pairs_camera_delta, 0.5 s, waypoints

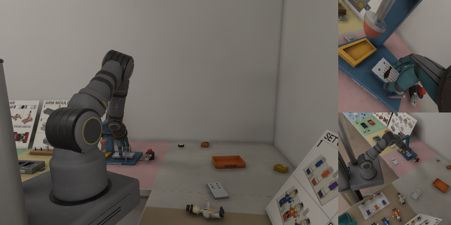R -224 201 1106, 2 98 19, 15 -19 97, 44, tips 13 12 105, 18 68 106, 4 69 105. Base. Camera 443, -2 -98 -19

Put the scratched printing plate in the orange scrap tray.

position x=+0 y=-39 z=-7 rotation rx=+0.0 ry=-0.1 rz=+0.0 grip=-15 thumb thumb_x=+2 thumb_y=+30 thumb_z=-8 index index_x=-1 index_y=-21 index_z=-4 middle middle_x=+0 middle_y=-12 middle_z=-2 | base forward=+0 left=+0 turn_left=+0.0
